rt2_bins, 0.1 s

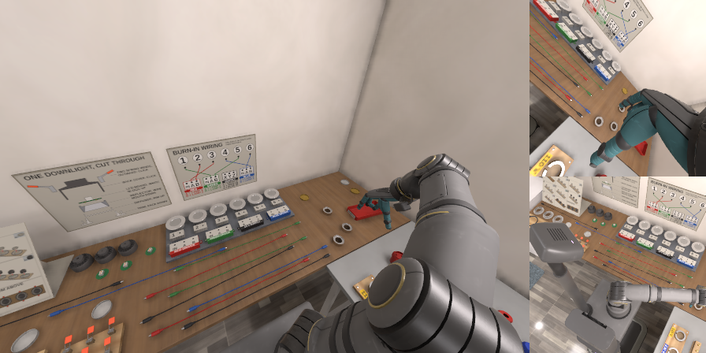R 220 -333 352, -15 -3 -99, 99 -3 -15, 61, tips 13 -11 103, 13 89 104, 5 37 63. Base. Camera 18 121 756, 75 -34 -57, -42 -91 0

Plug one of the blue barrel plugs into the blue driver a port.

0 158 144 123 120 134 126 63 128 128 128 128 128 128 128 128 128 128 128 128
